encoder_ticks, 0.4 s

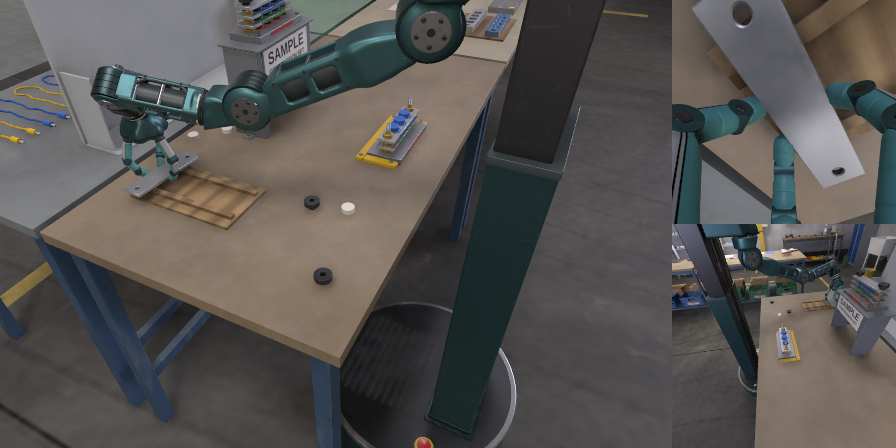R joints -21 59 42 -40 -96 -101, 646 144 837, 0 -1 -100, -44 90 0, 45, tips 0 -24 150, 39 23 152, -20 12 150. Torso joints 563. Base. Camera -147 763 1442, 36 -67 -65, -89 -46 -2
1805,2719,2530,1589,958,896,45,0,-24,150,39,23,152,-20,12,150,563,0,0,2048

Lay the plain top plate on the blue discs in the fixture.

1805,2721,2549,1587,943,883,31,0,-16,147,17,10,146,-9,5,144,563,0,0,2048
